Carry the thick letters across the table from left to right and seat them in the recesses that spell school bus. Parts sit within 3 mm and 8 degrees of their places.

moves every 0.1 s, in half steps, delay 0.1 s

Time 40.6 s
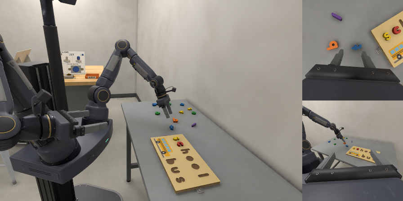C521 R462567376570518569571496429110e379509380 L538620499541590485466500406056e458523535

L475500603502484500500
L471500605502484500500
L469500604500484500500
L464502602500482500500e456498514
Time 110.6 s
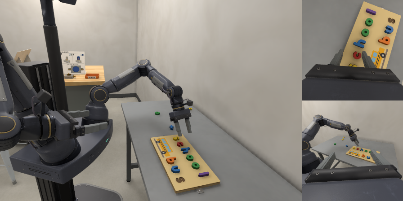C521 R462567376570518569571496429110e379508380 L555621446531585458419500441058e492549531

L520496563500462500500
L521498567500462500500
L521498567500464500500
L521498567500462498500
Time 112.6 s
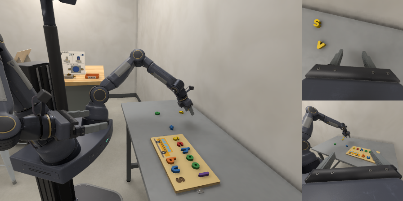C521 R462567376570518569571496429110e379508380 L577622517549584523543500410058e483536529

L512502565502464500500
L513504569502462500500
L515504566502462498500
L514504564500462498500
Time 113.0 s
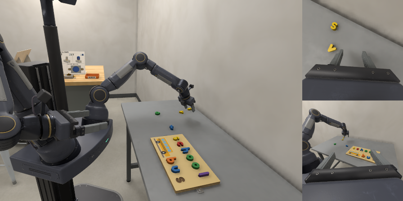C521 R462567376570518569571496429110e379509380 L580623532541584537566500425058e487540529

L512502565500462500500
L512504565502464500500
L512504563502464500500
L512504563502464500500
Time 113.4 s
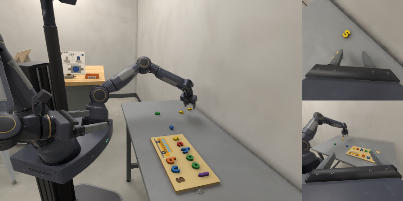C521 R462567376570518569571496429110e379509380 L584624548527583548586500450058e494549527

L512504561502464498500
L508504555502468498500
L506502544502476500500
L505500526502484500500
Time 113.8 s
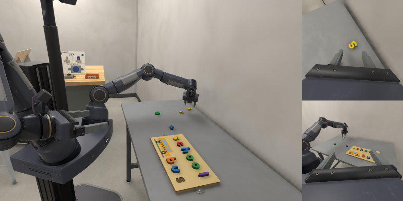C521 R462567376570518569571496429110e379509381 L586626560516583553596500471058e500560525

L502498510
hold
L498498500500500500500
hold
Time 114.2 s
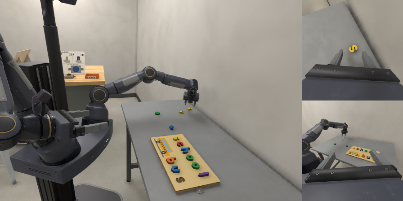C521 R462567376570518569571496429110e379509381 L586626561514583554597500474058e501562524

hold
L501510508
L505524517
L508534523
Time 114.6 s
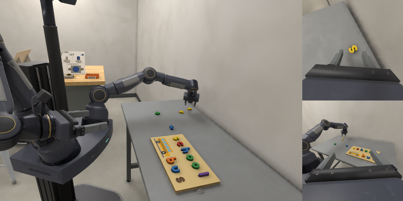C521 R462567376570518569571496429110e379509380 L587628563514583554597500475058e502563524

L507536525
L504530522
L501520516500500500460
L501510508500502500460
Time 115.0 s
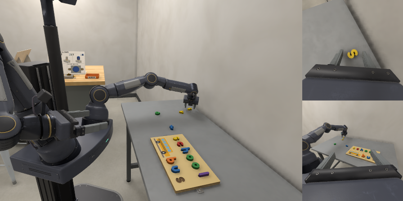C521 R462567376570518569571496429110e379509381 L589635568514583554597501475058e504572524

L500502502500502498460
L498500500
hold
L498498498502500500460
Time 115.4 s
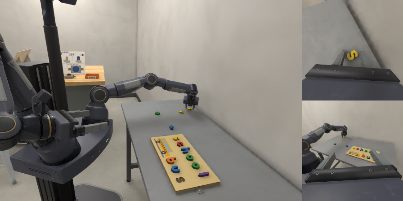C521 R462567376570518569571496429110e379509381 L589636568515583554597500474038e504573525

L498498498502500500467
hold
L498496500
L498484500
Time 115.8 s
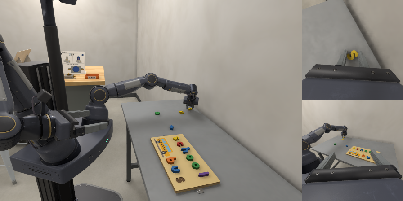C521 R462567376570518569571496429110e379509380 L589636568515583554596500474032e504572525

L498468498
L498448498
L498440498
L498456498
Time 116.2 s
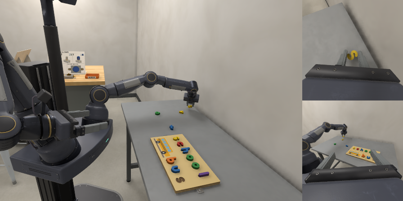C521 R462567376570518569571496429110e379509380 L589628568515583554596500474032e503569525

L498482500
hold
hold
L495496483500508500500
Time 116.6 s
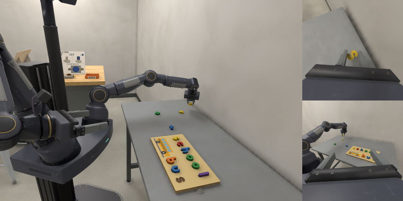C521 R462567376570518569571496429110e379509380 L589625568515583554596500474032e503568524

L491494461500520500500
L487492443500528500500
L485494432498534500500
L484494426498538500500
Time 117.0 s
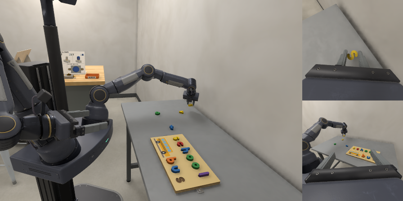C521 R462567376570518569571496429110e379509380 L587624559523583552591500459032e499558527

L482492426498538500500
L482494426500538500500
L484494426500538500500
L484494426498538500500
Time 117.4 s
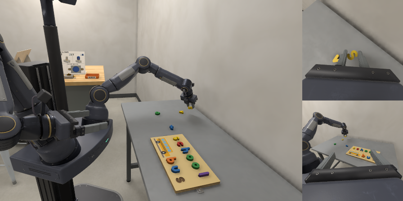C521 R462567376570518569571496429110e379509380 L584623541538583541573500432032e490545529

L484494426498538500500
L482496428500536500500
L482496424500538500500
L482496424500538500500
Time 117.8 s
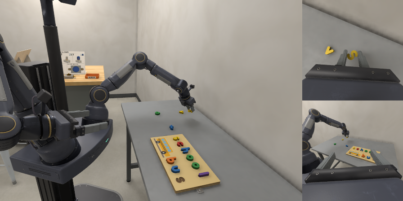C521 R462567376570518569571496429110e379509380 L580622525548583529551500414032e485539529

L482496426500538500500
L482496424498538500500
L482496424498538500500
L482496424500538500500
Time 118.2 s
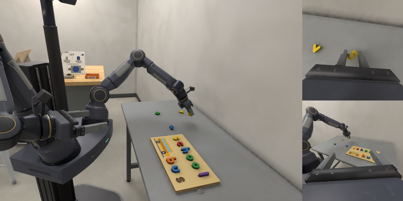C521 R462567376570518569571496429110e379509380 L577622510554583516528500404032e483536530

L480496424500538500500
L480498424500538500500
L480498424500538500500
L479498423498538500500
